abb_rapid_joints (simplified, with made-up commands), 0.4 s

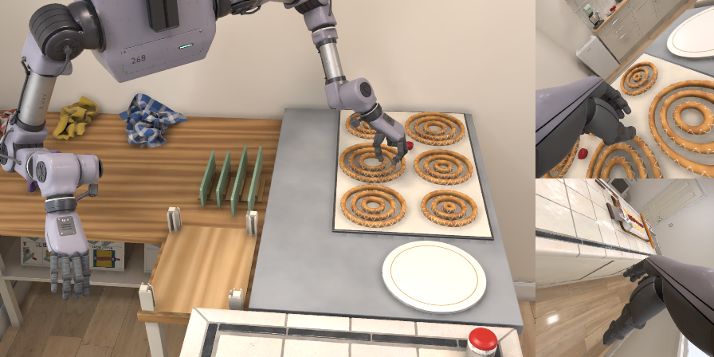R joints -20 23 135 -1 -79 9, 361 -379 252, 0 -29 -96, 100 0 0, 96, tips 15 -12 123, 26 105 124, 5 106 125, -16 106 122, -40 102 103. L joints -55 62 99 -12 -33 107, 244 587 113, 0 0 -100, -75 -67 0, 23, tips 15 -27 125, 22 -66 126, 5 -65 125, -11 -40 66, -27 -37 60. Torso joints 717. Base. Camera 1481 -555 1253, -70 41 -59, 53 85 -3
T_ROB_R: MoveAbsJ [-19.9,22.5,134.9,-1.0,-79.0,8.7], v10, fine, tool0;
T_ROB_R: g_MoveTo 96.0;
T_ROB_R: Set_thumb [15.0,-12.1,123.0];
T_ROB_R: Set_index [25.9,105.5,124.4];
T_ROB_R: Set_middle [5.0,106.4,125.3];
T_ROB_R: Set_ring [-16.1,106.2,121.7];
T_ROB_R: Set_little [-39.7,102.0,103.2];
T_ROB_L: MoveAbsJ [-55.0,61.5,98.8,-11.8,-32.8,107.2], v10, fine, tool0;
T_ROB_L: g_MoveTo 23.4;
T_ROB_L: Set_thumb [15.3,-27.1,124.7];
T_ROB_L: Set_index [22.1,-65.7,125.8];
T_ROB_L: Set_middle [5.0,-65.4,125.4];
T_ROB_L: Set_ring [-11.3,-40.0,66.2];
T_ROB_L: Set_little [-27.0,-37.3,59.6];
Set_torso [717.5];
Set_base [0.0,0.0,0.0];

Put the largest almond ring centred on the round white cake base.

T_ROB_R: MoveAbsJ [-19.9,22.4,134.8,-1.1,-79.0,8.6], v10, fine, tool0;
T_ROB_R: Set_thumb [15.0,-12.0,123.1];
T_ROB_R: Set_index [25.9,105.4,124.4];
T_ROB_R: Set_middle [5.0,106.3,125.3];
T_ROB_R: Set_ring [-16.1,106.2,121.8];
T_ROB_L: MoveAbsJ [-51.5,58.7,85.6,-6.0,-29.6,111.1], v300, fine, tool0;
T_ROB_L: g_MoveTo 19.7;
T_ROB_L: Set_thumb [15.3,-29.0,124.7];
T_ROB_L: Set_index [22.3,-63.8,125.3];
T_ROB_L: Set_middle [5.0,-64.0,125.4];
T_ROB_L: Set_ring [-11.3,-40.1,66.1];
T_ROB_L: Set_little [-27.0,-38.3,59.6];
Set_base [0.0,0.1,0.0];
